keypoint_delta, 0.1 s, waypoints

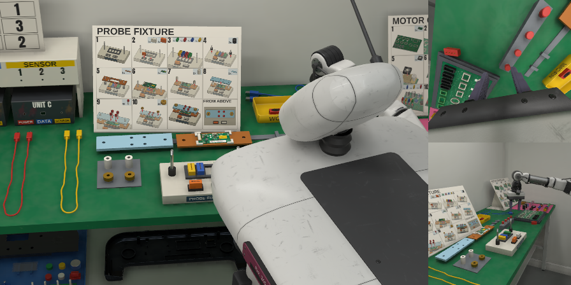R 311 1102 1548, 2 100 5, -75 -2 66, 48. Camera 1205, 2 60 80, 100 -3 0

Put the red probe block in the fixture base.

R523499452489500476507502505
